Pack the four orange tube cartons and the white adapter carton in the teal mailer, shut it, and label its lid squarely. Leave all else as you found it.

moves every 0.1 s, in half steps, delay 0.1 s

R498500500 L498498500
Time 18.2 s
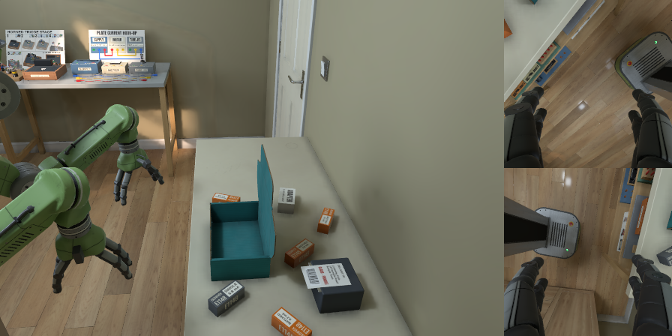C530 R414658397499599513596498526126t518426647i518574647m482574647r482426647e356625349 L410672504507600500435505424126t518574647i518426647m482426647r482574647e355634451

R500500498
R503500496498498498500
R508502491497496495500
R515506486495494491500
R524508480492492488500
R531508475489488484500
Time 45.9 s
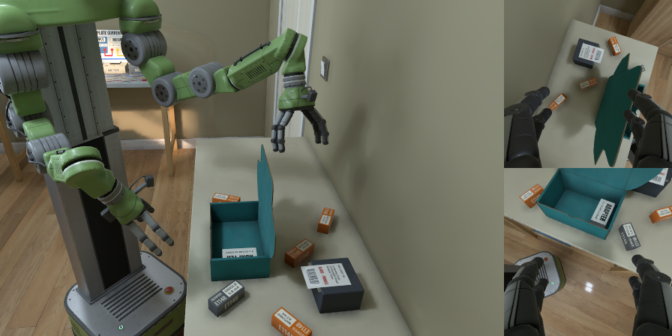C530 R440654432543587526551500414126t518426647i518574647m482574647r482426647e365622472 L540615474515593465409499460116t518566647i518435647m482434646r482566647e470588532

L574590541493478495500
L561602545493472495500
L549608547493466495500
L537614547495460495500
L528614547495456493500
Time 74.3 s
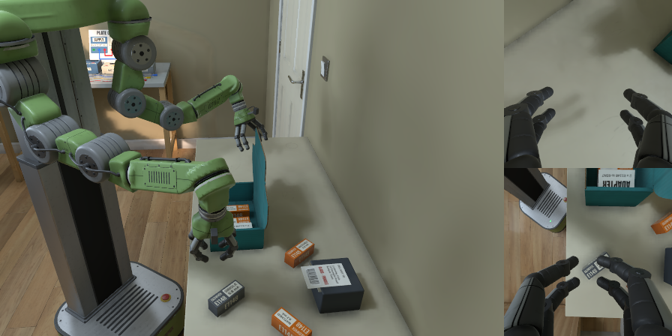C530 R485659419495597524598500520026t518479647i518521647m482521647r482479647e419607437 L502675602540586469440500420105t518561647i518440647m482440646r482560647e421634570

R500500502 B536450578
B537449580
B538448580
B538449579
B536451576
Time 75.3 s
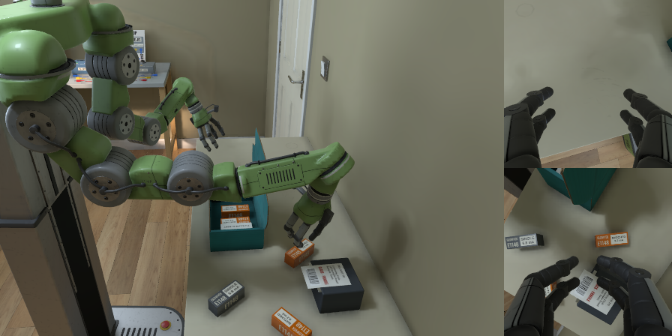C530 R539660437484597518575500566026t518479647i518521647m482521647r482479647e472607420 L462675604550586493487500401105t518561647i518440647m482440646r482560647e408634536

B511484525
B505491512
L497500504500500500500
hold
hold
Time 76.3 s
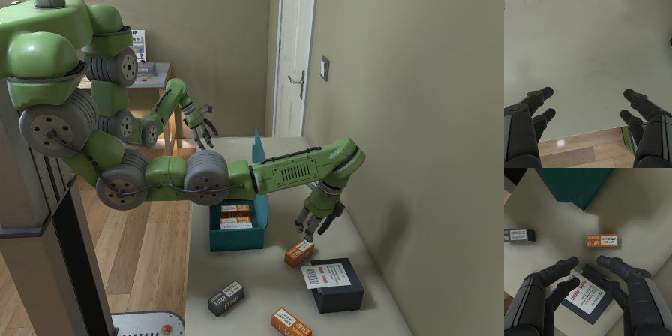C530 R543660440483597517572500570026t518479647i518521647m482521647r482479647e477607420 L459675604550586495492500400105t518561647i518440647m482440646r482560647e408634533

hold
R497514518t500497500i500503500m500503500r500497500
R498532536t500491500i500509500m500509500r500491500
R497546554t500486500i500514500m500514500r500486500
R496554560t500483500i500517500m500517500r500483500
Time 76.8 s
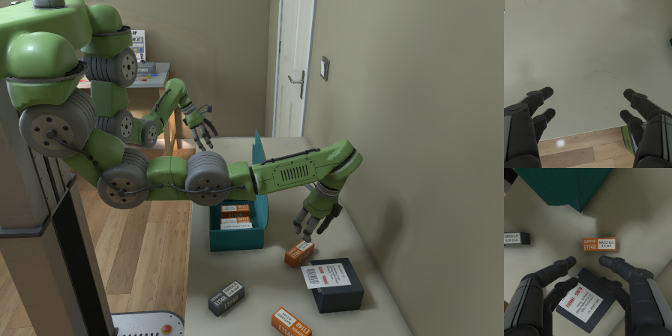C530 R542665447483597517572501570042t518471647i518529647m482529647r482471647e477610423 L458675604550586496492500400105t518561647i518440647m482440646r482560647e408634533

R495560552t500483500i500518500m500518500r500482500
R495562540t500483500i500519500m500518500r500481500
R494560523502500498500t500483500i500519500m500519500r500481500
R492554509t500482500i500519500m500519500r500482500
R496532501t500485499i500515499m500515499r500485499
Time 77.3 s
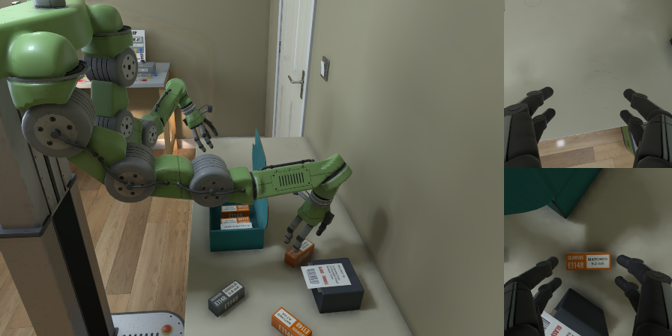C530 R541681457483597517572500570098t518443647i518557647m482557647r482443647e477615427 L459675604550586495492500400105t518561647i518440647m482440646r482560647e407634533

hold
R498498500t500496500
Rt500499500m500502500
hold
hold
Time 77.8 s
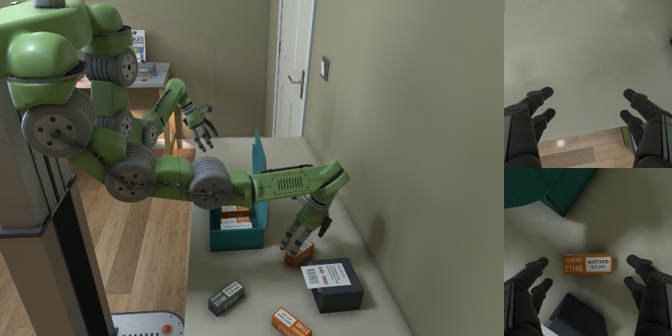C530 R541683457483597517572500570116t518434646i518566646m482566646r482434646e477615427 L458675604550586495492499400105t518561647i518440647m482440646r482560647e407634533

R499498496
hold
hold
R496498497
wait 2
R496518499t500506500i500494500m500495500r500506500
R494538501
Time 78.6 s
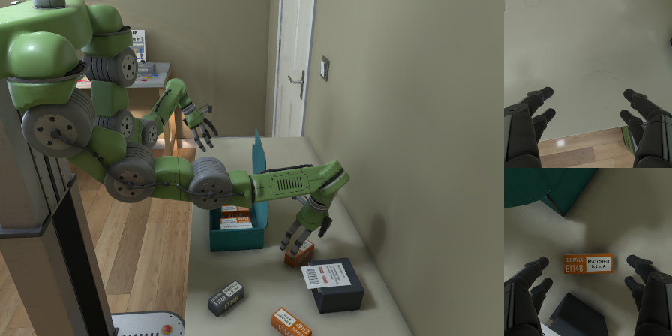C530 R541683457483597518572500570115t518434646i518566646m482566647r482434646e477616427 L459675604550586495492500400105t518561647i518440647m482440646r482560647e407634533

R493544503t500505500i500494500m500495500r500506500
R493540503i500494500m500495500r500506500
R496534501t500501500i500494500m500495500r500506500
R494528501t500502500i500494500m500495500r500506500
R496514499t500503500i500494500m500495500r500506500
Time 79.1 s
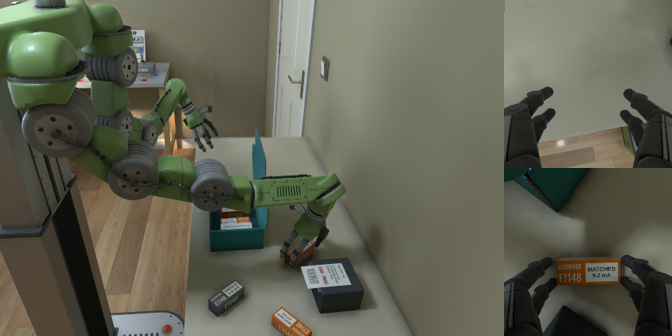C530 R540694458483597517572500570099t518441646i518556646m482558647r482444646e478617428 L459675604550586495492500400105t518561647i518440647m482440646r482560647e407634533

Rt500504500i500498500m500495500r500501500
Rt500504500m500495500
Rt500504500m500499500
Rt500501501i500494501m500496501r500505501
Rt500507501i500486501m500487501r500514501
R498492498t500513501i500478500m500478500r500522500
R501466496t500516500i500476499m500476499r500525499
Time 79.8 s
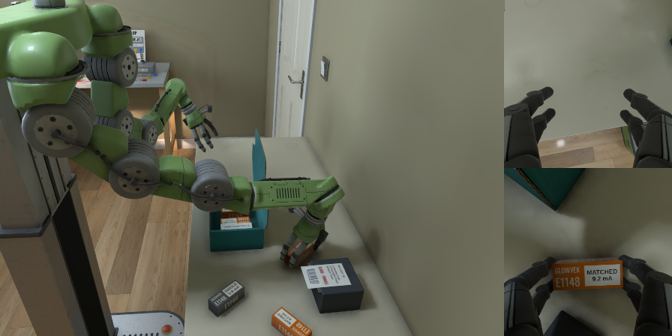C530 R540695458483597517572500570091t518445647i518552646m482553647r482446646e477617428 L459675604550586495492500400105t518561647i518440647m482440646r482560647e407634533

R502432498
R503404509500502500500m500478499
R500390522500504500500e504470513
R501382541500506500500t500514500
R499384553500508502500
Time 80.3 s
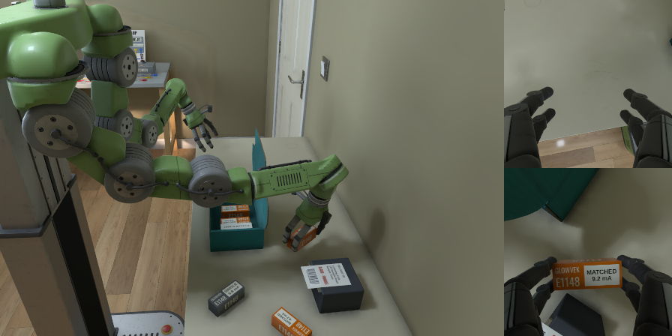C530 R541674461484597518573499568089t518446647i518551647m482552647r482447646e476612430 L458675604550586495492500400105t518561647i518440647m482440646r482560647e407634533

R496386560500510502500
R493386562500510500500
R491388563502510500500
R489388565502510502500
R485388562500510502500
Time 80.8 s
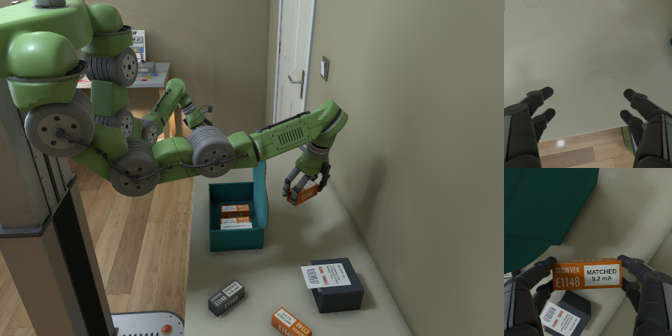C530 R540645477486597519579499561089t519446647i518551647m482552647r482447646e478593438 L459675604550586495492500400105t518561647i518440647m482440646r482560647e407634533

R479388561500510500500e502426535
R468392557502508500500e493438531 Le502500502
R458394556502508500500e485440530 Le502502502
R441406551500508500500e473452526 Le502504502
R424422550500506500500e459468523 Le502504502
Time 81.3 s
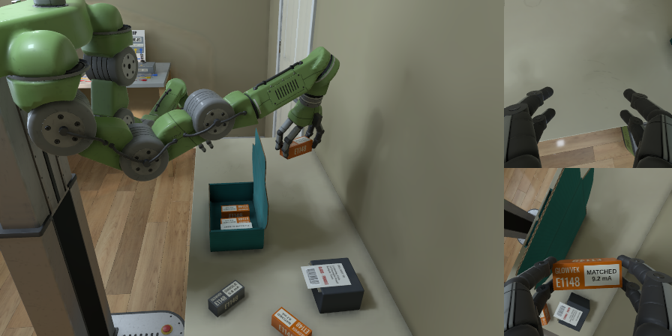C530 R533617494487597520584499554089t519446647i518551646m482552647r482447646e474577446 L459675604550586496492500400105t518561647i518440647m482440646r482560647e407635533

R406446549e450484520
R392464550e440496518
R384486551e434508517
R384500551e433518515 Le502496500
R384516551
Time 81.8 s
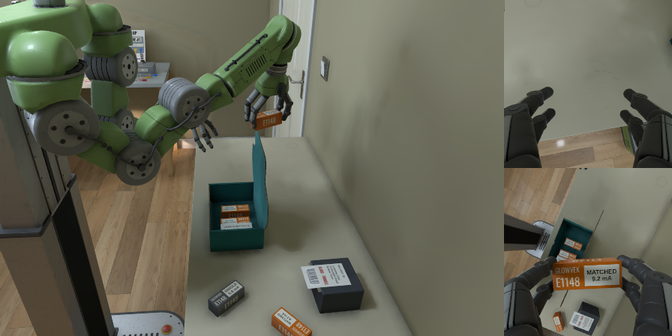C530 R507606508489597521585499553089t519446647i518551647m482552647r482447646e457577450 L458675604550586496492500400105t518561647i518440647m482440646r482560647e408635533

R386530549
R395548545500504502500
R406562541500510502500
R426576530500514502500e459576501 Le500498502
R446590517502518502500
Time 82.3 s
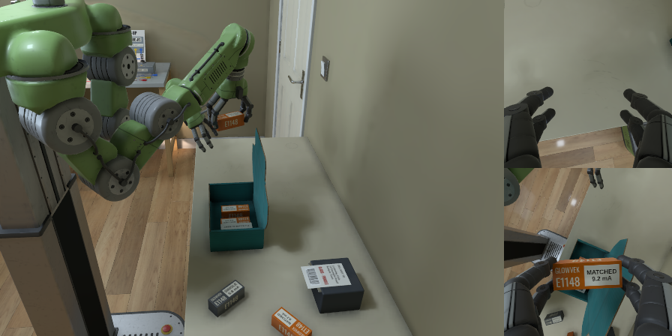C530 R480618520489597521587499549089t519446647i518551647m482552647r482447646e442591452 L458675604550586495492499400105t518561647i518440647m482440646r482560647e408634533

R471606505502524502500
R492616497500530500500
R510622488500532500500
R523622484502530500500
R534616481502528500500
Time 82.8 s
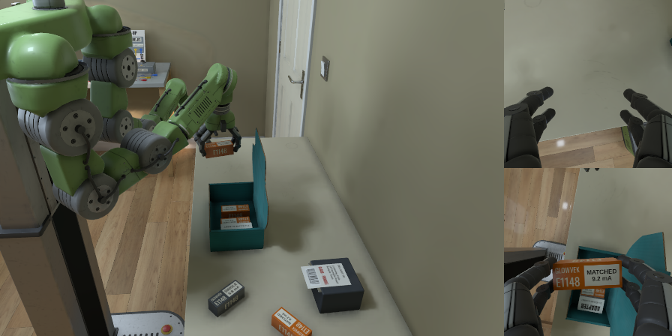C530 R476644521493597523596500528089t519446647i518551646m482552647r482447646e437609448 L459675604550586495492500400105t518561647i518440647m482440646r482560647e408634533

R540606482500526500500
R539584486500520498500
R534564492500512498500
R521532495
R507508497
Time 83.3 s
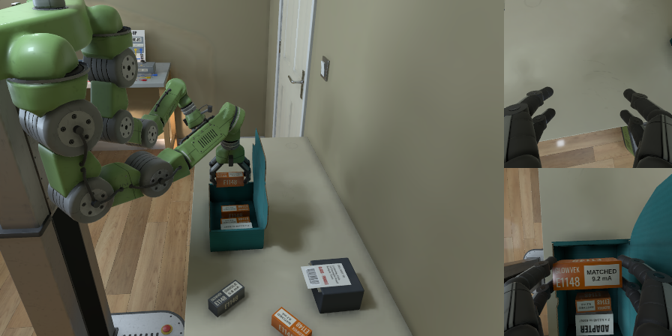C530 R486669518498597524600500509089t519446647i518551646m482552647r482447646e438621444 L459675604550586495492500400105t518561647i518440647m482440646r482560647e408634533

hold
hold
R498524498e498500498 Le500488500
R500552498
R500562498
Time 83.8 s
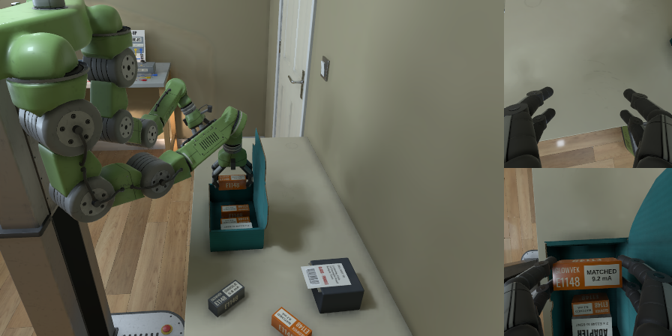C530 R487674518498597524600500509089t519446647i518551647m482552647r482447646e438622444 L458675604550586496492500400105t518561647i518440647m482440646r482560647e407632533

R498560498
R498548498
R498540498
R498530498
R498528498
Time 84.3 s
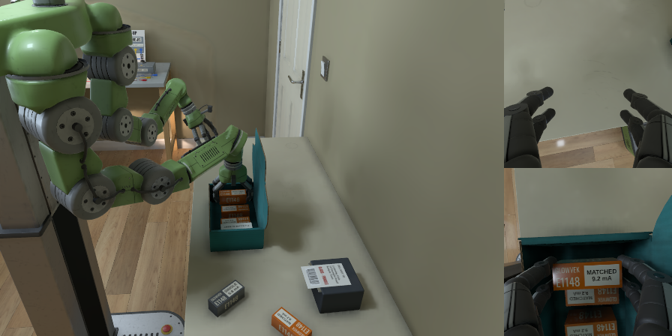C530 R487688518498597524600500509089t519446647i518551647m482552647r482447646e438627444 L459675604550586495492500400105t518561647i518440647m482440646r482560647e407633533

R499524494
R500522490
R499514482
R500508476
R501502472
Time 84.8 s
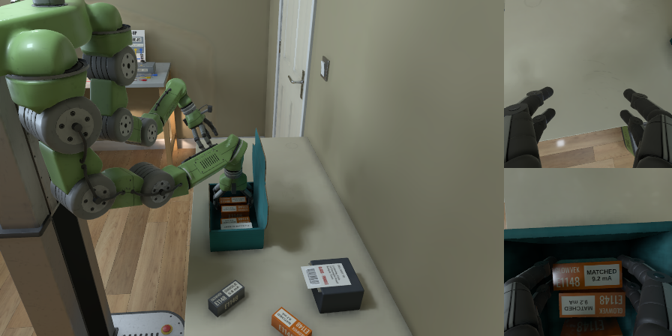C530 R487694515498597524600500509089t519446647i518551647m482552647r482447646e437629442 L459675604550586495492499400105t518561647i518440647m482440646r482560647e407633533

R501500470
R501500472
R500502474
R501500482
hold
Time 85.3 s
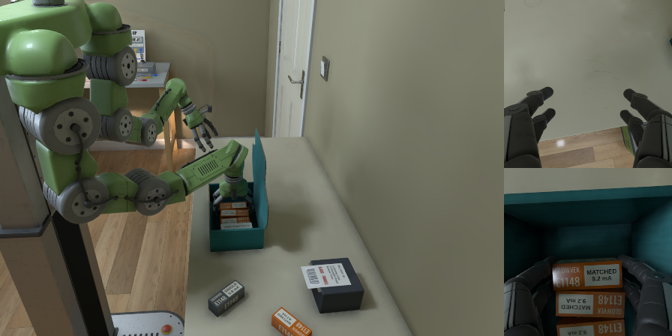C530 R488694509498597524600500509089t519446647i518551646m482552647r482447646e436630438 L459675604550586495492500400105t518561647i518440647m482440646r482560647e407633533

hold
hold
hold
R496502497t500511500i500483500m500483500r500519500
Rt500504500i500494500m500494500r500506500
R498496498t500499500i500501500m500501500r500499500
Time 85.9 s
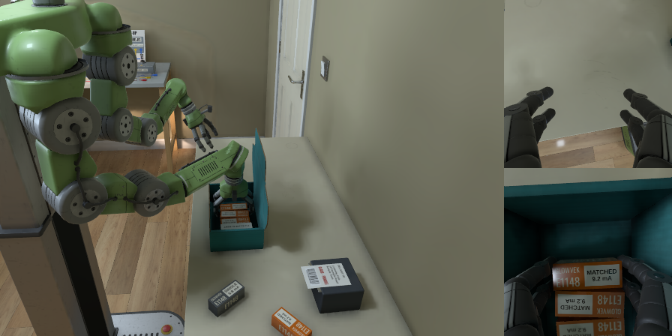C530 R488695508498597524600500508089t519446647i518551646m482552647r482447646e436630438 L459675604550586495492500400105t518561647i518440647m482440646r482560647e407633533

R498488498t500499500i500501500m500501500r500499500
R498466500t500498500i500501500m500501500r500499500
R498442500t500498500i500502500m500502500r500498500
R498418500t500495500i500506500m500505500r500495500
R497408495t500491500i500511500m500511500r500489500
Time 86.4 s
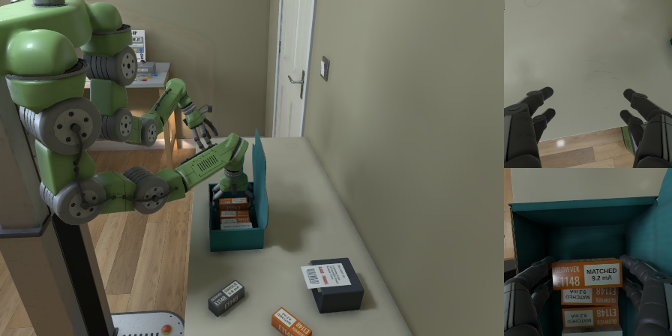C530 R488686508498597524600500508096t519443647i518555646m482556647r482443646e435628437 L459675604550586495492499400105t518561647i518440647m482440646r482560647e407633533

R495420481498498502500t500492500i500510500r500491500
R494440464494496501500
R487462433490494500500e486492475
R482476406486492502500e474500461
R479488387482490501500e467504454
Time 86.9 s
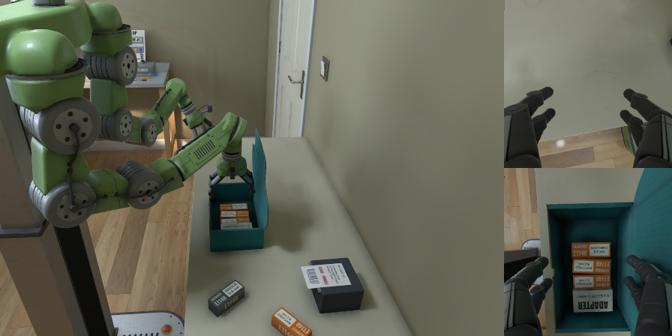C530 R486669495498598518599500512116t519434647i518565646m482566647r482434646e432623432 L459676604550586495492499400105t518561647i518440647m482440646r482560647e407632533

R478494379482490501500e464498451 Le500498500
R481498375482490501500
R485500376482492501500
R491502375482492501500e466510462
R499504376484494499500e469516466
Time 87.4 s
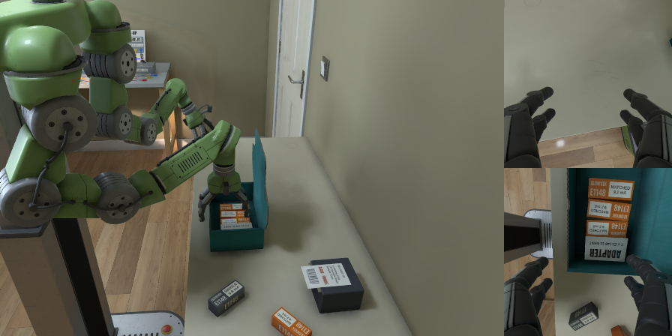C530 R482668463497600503598502520116t519434647i518566646m482566647r482434646e422623419 L458675604550586495492499400105t518561647i518440647m482440646r482560647e408633533

R512506380e478514474
R525504387494500501500e491506482 Le500500500
R546504398502506502500
R568504412510512502500
R589504428518520501500
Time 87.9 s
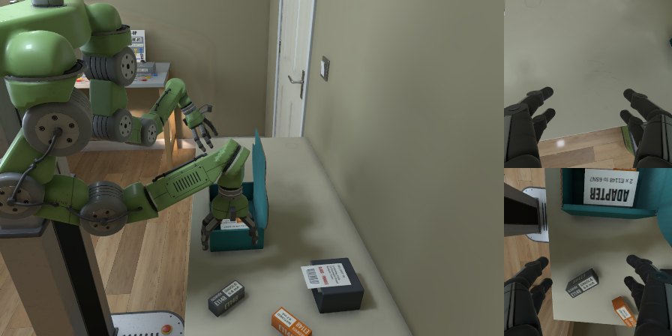C530 R492669437496600503598503517116t519434647i518566646m482566647r482434646e422625415 L458675604550586495492500400105t518561647i518440647m482440646r482560647e408633533

R602500438526526500500
R595490443531532499500
R579482442533536498500
R555474430531540495500
R533470414530544493500
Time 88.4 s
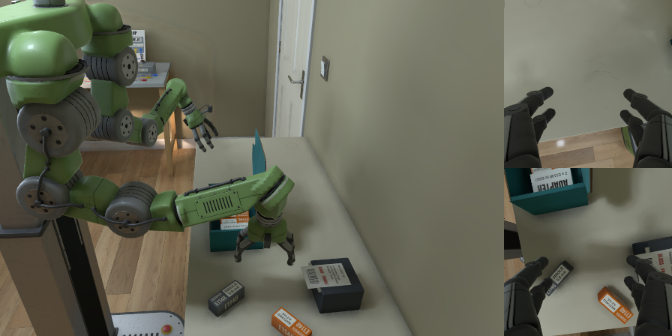C530 R514666422501595530599503489116t519434647i518566646m482566647r482434646e438622409 L459675604550586495492499400105t518561647i518440647m482440646r482560647e407633533

R517478403524548490500
R509492402520552491500
R512516407516552491500
R517538414512552492500
R521562426505546493500
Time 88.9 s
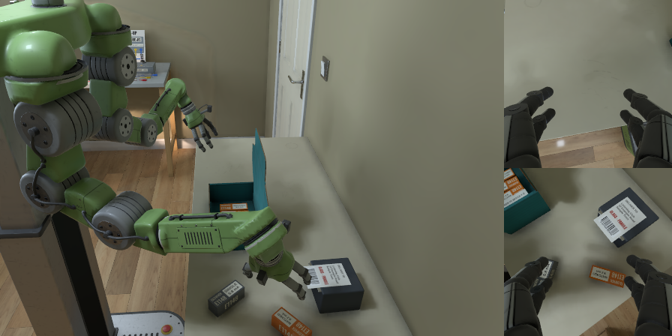C530 R519667398524588541584502446116t519434647i518566646m482566647r482434646e434625401 L458675604550586495492500400105t518561647i518440647m482440646r482560647e408633533

R524572443503538494500
R520574469501526496500
R515564486499516496500
R507540497
hold
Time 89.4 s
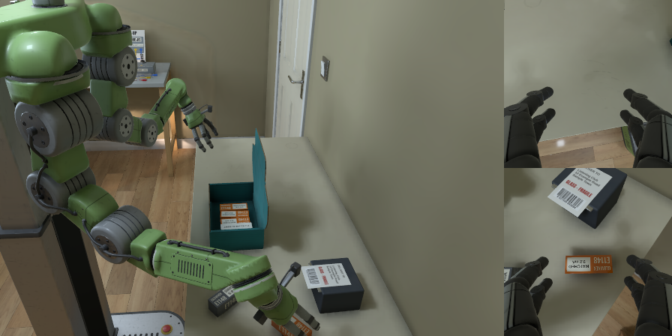C530 R525683390535586536571500430116t519434647i518566646m482566647r482434646e433632400 L459675604550586496492500400105t518561647i518440647m482440646r482560647e408633533

hold
R498500502
hold
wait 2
R500500502
hold
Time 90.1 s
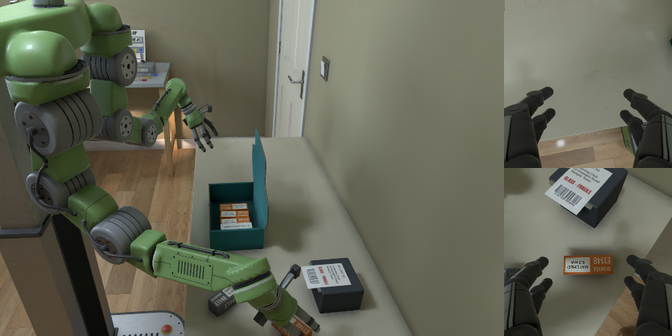C530 R525683390535586536571500430116t519434647i518566646m482566647r482434646e433632401 L459675604550586496492500400105t518561647i518440647m482440646r482560647e408633533

R498500500
hold
hold
R502518502t500506500i500495500m500495500r500506500
R505538505
R507544507t500505500i500495500m500495500r500506500
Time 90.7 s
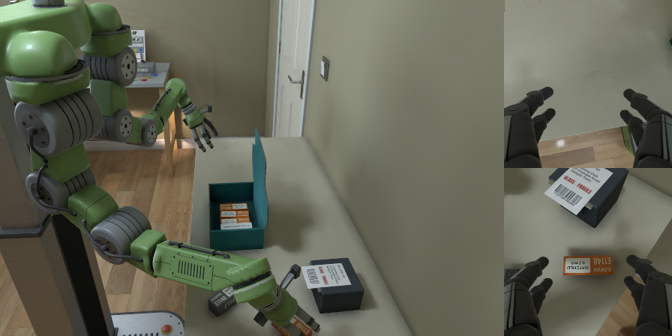C530 R525686391535586536571500430110t519437647i518563647m482563647r482437646e433633401 L458675604550586496492500400105t518561647i518440647m482440646r482560647e408633533

R507540507t500502500i500495500m500495500r500506500
R505532505i500495500m500495500r500506500
R501526504t500502500i500495500m500495500r500506500
R500514502t500503500i500495500m500495500r500506500
Rt500504500i500494500m500495500r500506500
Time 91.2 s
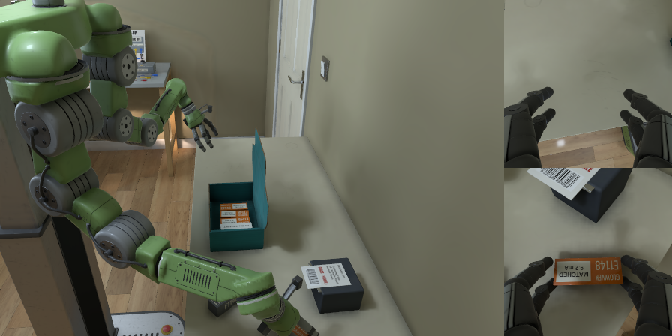C530 R527695393535586536571500430099t519441647i518556646m482556646r482445646e434635401 L459675604550586496492500400105t518561647i518440647m482440646r482560647e408633533

R498500500t500504500i500499500m500499500r500501501
Rt500504500
Rt500504500
Rt500501501i500495501m500495501r500504501
R498494500t500506501i500486501m500486501r500513501
R495468495t500512500i500477500m500478500r500521499
R491434492t500515500i500476500m500477500r500524499
